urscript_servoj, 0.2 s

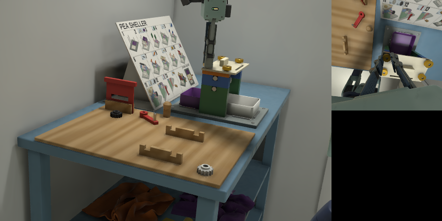R joints 19 21 -3 102 1 56 -46, 471 -170 1041, 0 -1 -100, 42 -91 1, 25. Torso joints 391. Base. Camera 116 995 1262, 36 -88 -31, -91 -40 6
servoj([0.3255, 0.3741, -0.0468, 1.7889, 0.0112, 0.9786, -0.8054])
rq_move(209)
set_torso([0.391])
set_base([0.000, 0.000, 0.0000])

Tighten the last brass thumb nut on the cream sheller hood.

servoj([0.2552, 0.3728, -0.1329, 1.7945, 0.0484, 0.9721, -0.3832])
rq_move(255)
set_base([0.000, 0.000, -0.0001])
